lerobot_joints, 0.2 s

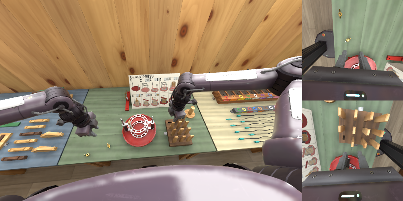R joints 100 43 -118 112 -67 -1 57, 422 -181 210, 0 1 -100, -99 -17 0, 29. L joints 110 66 -127 122 -69 -4 51, 377 284 221, 1 0 -100, 100 -3 1, 34. Torso joints 891. Base. Camera 131 -8 776, 61 -6 -79, -10 -99 0
{"right_j1.pos": 100.2, "right_j2.pos": 43.5, "right_j3.pos": -118.1, "right_j4.pos": 112.3, "right_j5.pos": -67.3, "right_j6.pos": -1.1, "right_j7.pos": 57.3, "right_grip.pos": 26, "left_j1.pos": 109.8, "left_j2.pos": 65.9, "left_j3.pos": -127.4, "left_j4.pos": 122.2, "left_j5.pos": -69.0, "left_j6.pos": -3.6, "left_j7.pos": 51.3, "left_grip.pos": 31, "t1.pos": 891.4, "forward.pos": 0.0, "left.pos": 0.0, "turn_left.pos": 0.0}

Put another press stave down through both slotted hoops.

{"right_j1.pos": 95.7, "right_j2.pos": 44.2, "right_j3.pos": -118.9, "right_j4.pos": 109.8, "right_j5.pos": -65.0, "right_j6.pos": -4.3, "right_j7.pos": 63.2, "right_grip.pos": 26, "left_j1.pos": 109.7, "left_j2.pos": 65.9, "left_j3.pos": -127.4, "left_j4.pos": 122.2, "left_j5.pos": -69.0, "left_j6.pos": -3.6, "left_j7.pos": 51.2, "left_grip.pos": 31, "t1.pos": 891.5, "forward.pos": 0.0, "left.pos": 0.0, "turn_left.pos": 0.0}
